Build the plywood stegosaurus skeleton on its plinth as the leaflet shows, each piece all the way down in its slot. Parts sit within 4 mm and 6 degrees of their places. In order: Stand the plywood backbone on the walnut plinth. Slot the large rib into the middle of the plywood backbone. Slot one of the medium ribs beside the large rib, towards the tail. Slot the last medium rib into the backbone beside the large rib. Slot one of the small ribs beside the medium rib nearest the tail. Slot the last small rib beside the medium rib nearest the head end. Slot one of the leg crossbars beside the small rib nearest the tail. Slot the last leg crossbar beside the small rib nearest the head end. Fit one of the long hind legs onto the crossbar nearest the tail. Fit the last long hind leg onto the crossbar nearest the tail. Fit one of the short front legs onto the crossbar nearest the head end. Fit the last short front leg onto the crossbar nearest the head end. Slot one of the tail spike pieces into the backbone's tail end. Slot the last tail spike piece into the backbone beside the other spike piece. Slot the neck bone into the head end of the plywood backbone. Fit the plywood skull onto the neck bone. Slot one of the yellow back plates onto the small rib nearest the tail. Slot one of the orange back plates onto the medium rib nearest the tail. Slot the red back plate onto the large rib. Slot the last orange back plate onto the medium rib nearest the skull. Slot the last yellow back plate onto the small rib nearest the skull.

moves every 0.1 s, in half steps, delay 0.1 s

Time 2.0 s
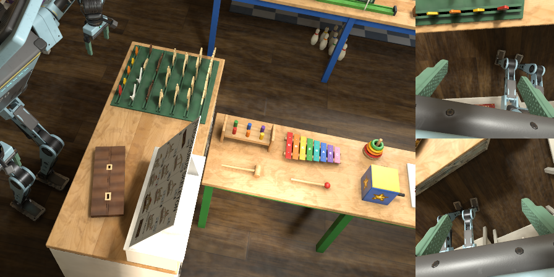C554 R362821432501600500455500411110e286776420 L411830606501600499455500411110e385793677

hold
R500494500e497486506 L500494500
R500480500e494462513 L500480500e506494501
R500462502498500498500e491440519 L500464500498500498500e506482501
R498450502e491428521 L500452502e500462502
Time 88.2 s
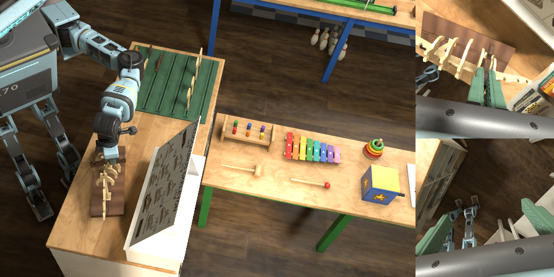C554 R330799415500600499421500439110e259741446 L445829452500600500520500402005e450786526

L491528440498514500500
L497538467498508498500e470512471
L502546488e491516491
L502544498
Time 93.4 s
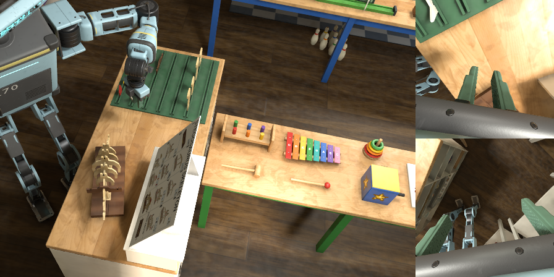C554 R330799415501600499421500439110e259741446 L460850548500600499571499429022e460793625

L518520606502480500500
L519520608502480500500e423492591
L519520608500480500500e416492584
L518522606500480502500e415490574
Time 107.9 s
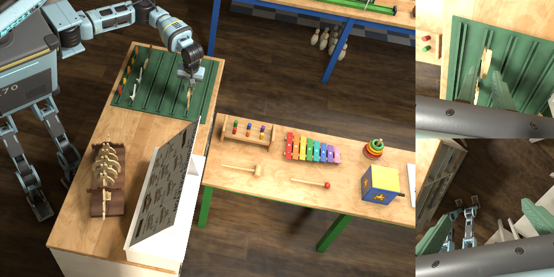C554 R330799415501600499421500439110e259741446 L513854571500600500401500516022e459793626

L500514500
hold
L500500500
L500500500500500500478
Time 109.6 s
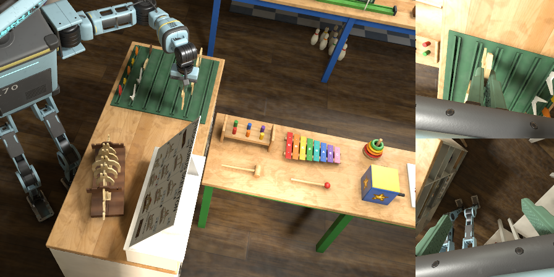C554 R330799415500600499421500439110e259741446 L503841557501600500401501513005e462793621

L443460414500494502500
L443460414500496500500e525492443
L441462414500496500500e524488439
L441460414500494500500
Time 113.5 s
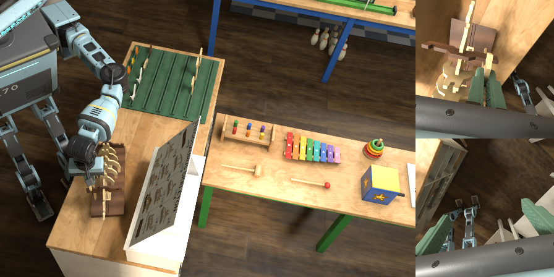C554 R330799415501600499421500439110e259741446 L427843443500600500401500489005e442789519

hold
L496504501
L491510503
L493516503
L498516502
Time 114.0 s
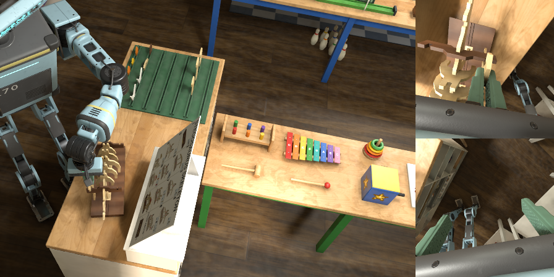C554 R330799415501600499421500439110e259741446 L426845444500600500401500489005e443790519

L500516502
L500518500
L500518500
L500518500
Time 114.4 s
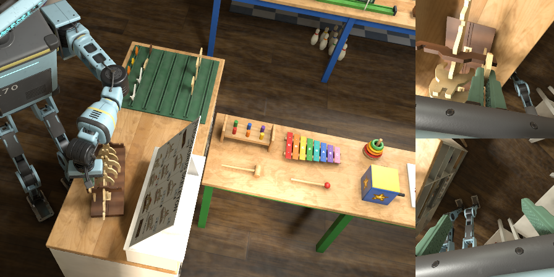C554 R330799415501600499421500439110e259741446 L426849444500600500401500489005e443792519

L500518500
L500516500
L500510500
hold
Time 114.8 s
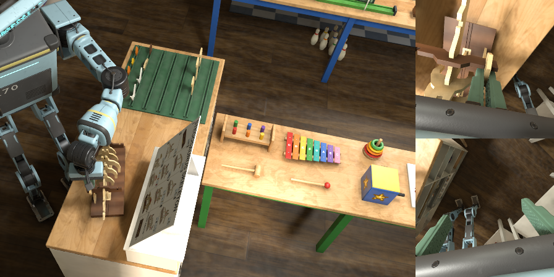C554 R330799415501600499421500439110e259741446 L426852444500600500401500489005e443794519

hold
hold
L500500500500502500517
hold
hold
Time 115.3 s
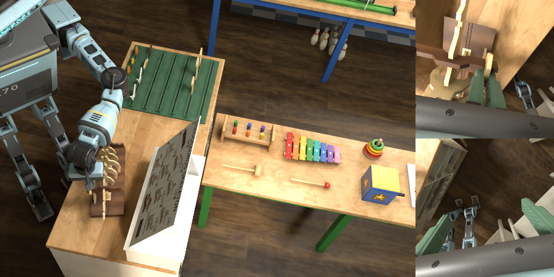C554 R330799415501600499421500439110e259741446 L426852444500600500400500490005e443794519

hold
hold
hold
L500490500
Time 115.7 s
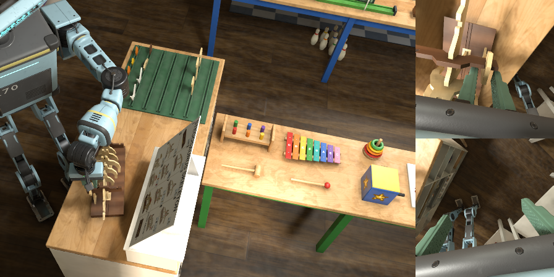C554 R330799415501600499421500439110e259741446 L426852444500600500400500490022e443794519

L500474500
L500452500
L500434500
L502430502
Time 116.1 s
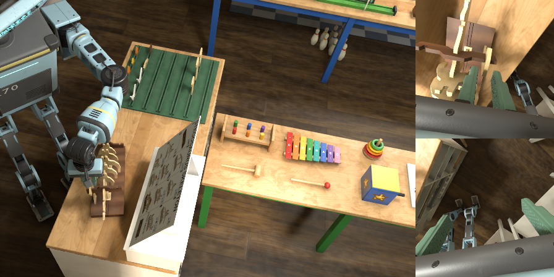C554 R330799415501600499421500439110e259741446 L426842444500600500400500490022e443789519

L503440505
L513456522
L527472547
L539488571500502500500e559490562
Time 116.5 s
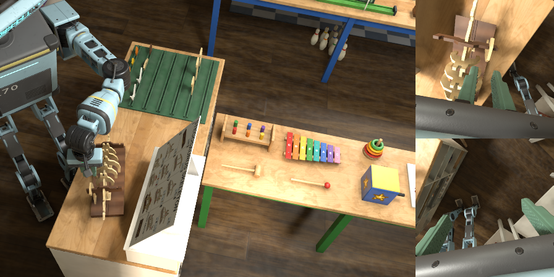C554 R330799414501600499421500439110e259741446 L428832449500600500400500490022e447785523

L547498586502504500500e566492581
L550504593502504502500
L552506595502504502500
L552506595502504500500
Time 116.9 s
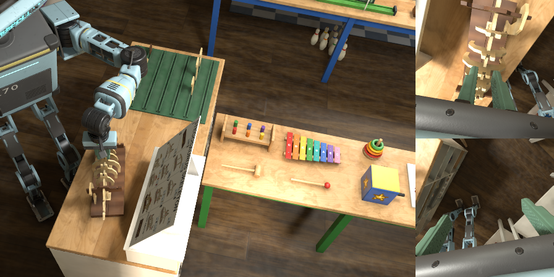C554 R330799415501600499421500439110e259741446 L439832469500600500400500493022e461785542

L552506595502504500500
L552506595502504500500e537504599
L552506593500504502500e529502600
L550506593500506502500
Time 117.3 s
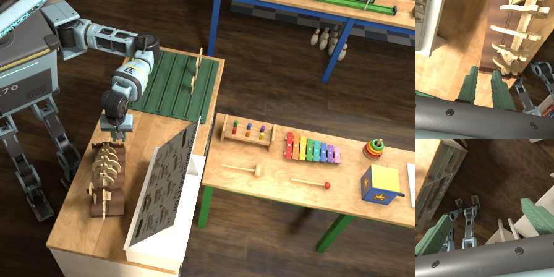C554 R330799415501600499421500439110e259741446 L451834490500600499400500496022e470786564

L550506595
L552508595502504500500
L552506593502504500500
L552506593502504500500
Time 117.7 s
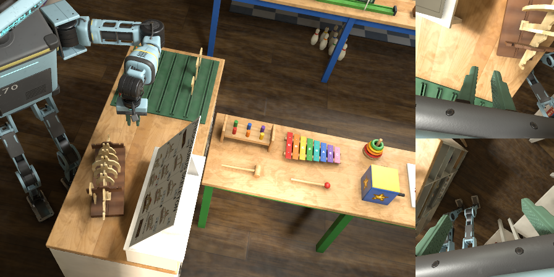C554 R330799415501600499421500439110e259741446 L462835510500600499400500500022e472788586

L550506593502504500500
L550506593502504500500
L552506593500504500500
L552506593500504500500
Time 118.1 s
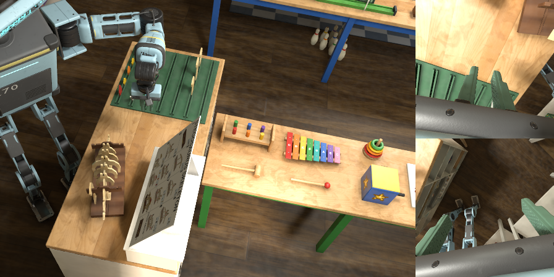C554 R330799415501600499421500439110e259741446 L473836531500600500400500503022e468790607

L552506593502504500500
L552506593502504500500
L552506593500504500500
L550506595500504500500
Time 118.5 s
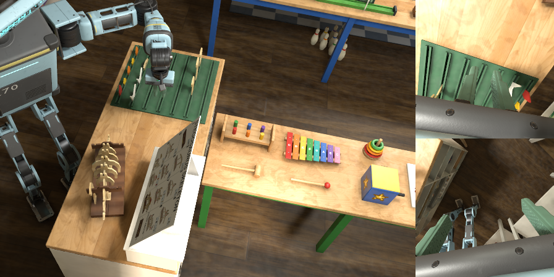C554 R330799415501600499421500439110e259741446 L485838552500600500400500506022e460791624

L550506595500504500500
L552506593500504500500e468506550
L552506591502504498500e469508542
L552506593502504498500e472508536
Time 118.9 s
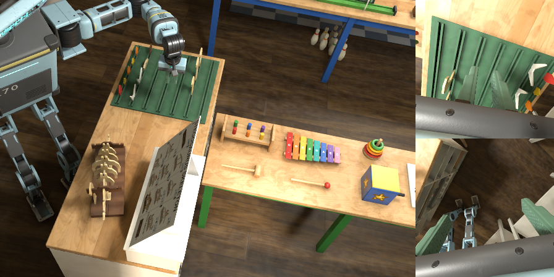C554 R330800415500600499421500439110e259742446 L496839573500600500400500509022e453792636

L552504593500504500500
L552508595500504500500
L552508593502504500500
L552506593502504500500
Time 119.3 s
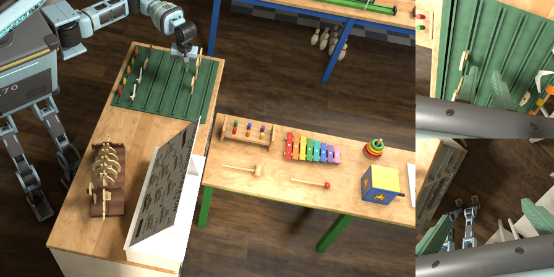C554 R330799415501600499421500439110e259741446 L507841594500600500401500513022e448792641

L550506593500504498500
L549506589500504498500e497504504
L546506582e507506495
L538508567500502500500
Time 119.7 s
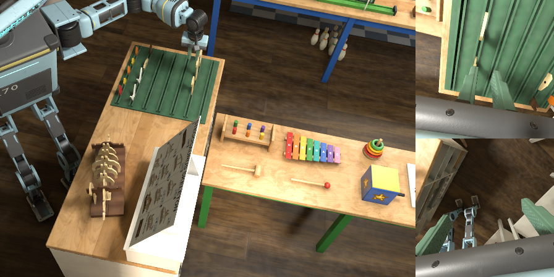C554 R330799415501600499421500439110e259741446 L518842613500600500401500515022e447793642

L527514547
L516520527502502498500
L506524511
L500520502
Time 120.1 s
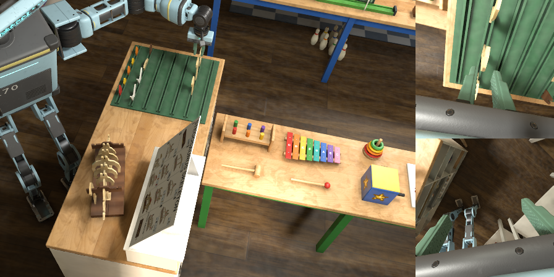C554 R330799415501600499421500439110e259741446 L522846620500600500401500517022e448793641

L500510500500500500500
L500502500
hold
hold
L500512500498500500500
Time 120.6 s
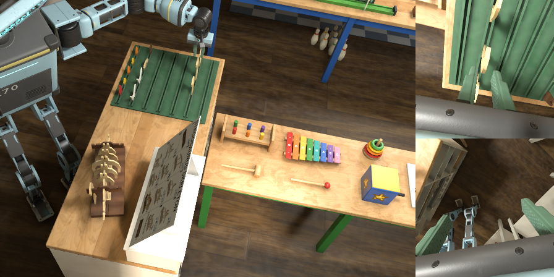C554 R330799415501600499421500439110e259741446 L522847620500600500401500517022e448793641

L502524502496500497500
L502532502
L500534500
L500532498
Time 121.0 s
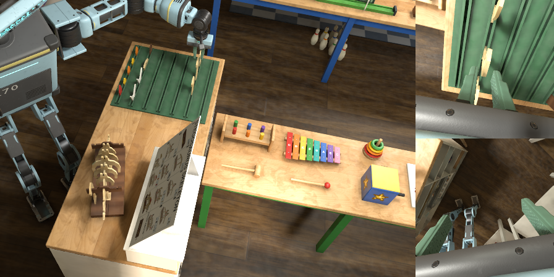C554 R330799415501600499421500439110e259741446 L522853621501600499401501517022e447793641

L500524500
L500512500
hold
hold
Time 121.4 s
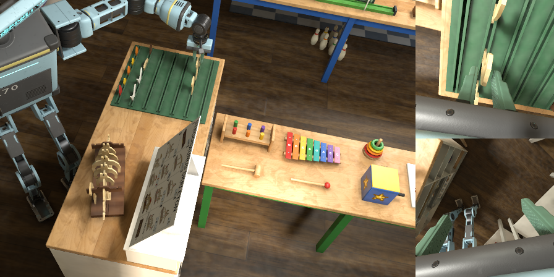C554 R330799415501600499421500439110e259741446 L522857620501600499401502517022e448793641

L498500500500500500478
hold
hold
hold
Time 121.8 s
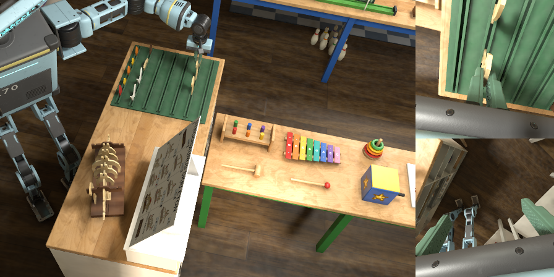C554 R330799415501600499421500439110e259741446 L522857620501600499401502517005e447793641

hold
hold
L502484500
L500466498
L492462489
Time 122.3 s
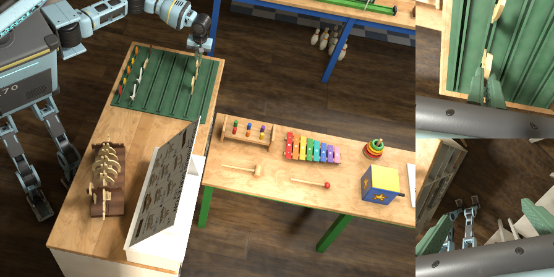C554 R330799415500600499421500439110e259741446 L522853620501600499401501517005e447793641

L482466475
L466470448500498500500e490506511
L451474425500496502500
L445476412500494502500
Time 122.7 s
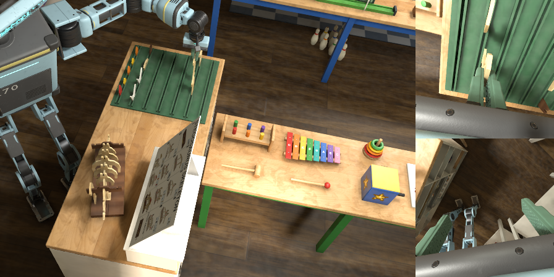C554 R330799415500600499421500439110e259741446 L515847610501600499401502515005e445793644

L444476408
L444478408500496500500
L444480406500496500500
L444478404500496502500
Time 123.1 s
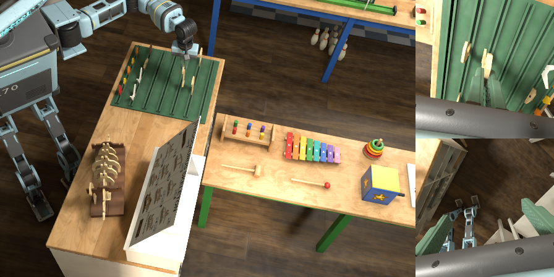C554 R330799415500600499421500439110e259741446 L503842590502600499401502512005e446792643

L446478404500496502500
L448478405498496502500
L450480405498496500500
L452478403500494500500
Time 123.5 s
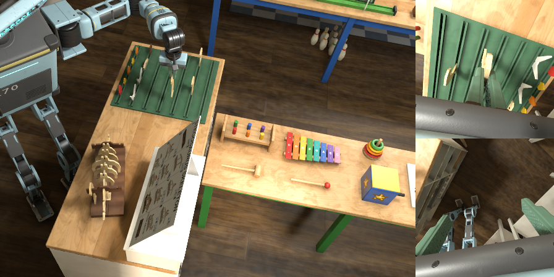C554 R330799415500600499421500439110e259741446 L491837569501600499400501509005e453792636

L453478401
L453478401500496502500
L455478402500496500500
L457478402500496500500e541488421
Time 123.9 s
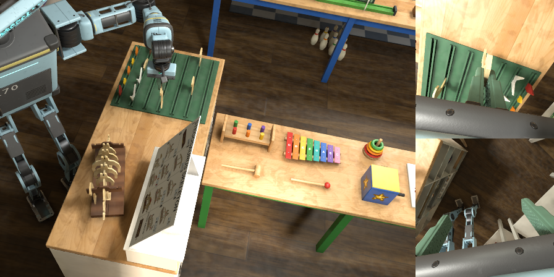C554 R330799415500600499421500439110e259741446 L481832547501600500400501505005e462791621

L459478402500496500500e538480415
L459478400500496500500
L459480400500496500500
L463476399498494500500
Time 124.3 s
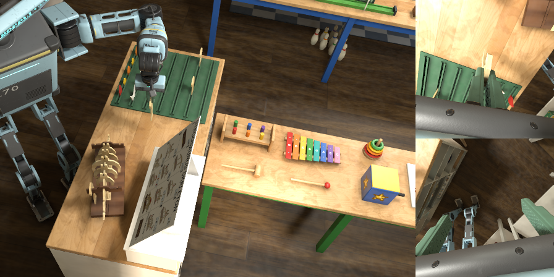C554 R330799415500600499421500439110e259742446 L472827525501600500400501502005e470787600

L463480399
L466480397498496500500
L466478397500496500500
L468478398500496500500e490476397
